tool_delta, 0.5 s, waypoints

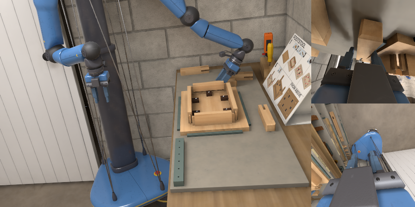R -315 586 1287, 0 100 0, -100 0 7, 40. L 248 700 1576, -62 79 -2, 4 0 -100, 54. Base. Camera 753, -6 44 89, 99 13 0

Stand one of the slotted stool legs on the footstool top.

R500500500 L500500500500500500446 B500500500
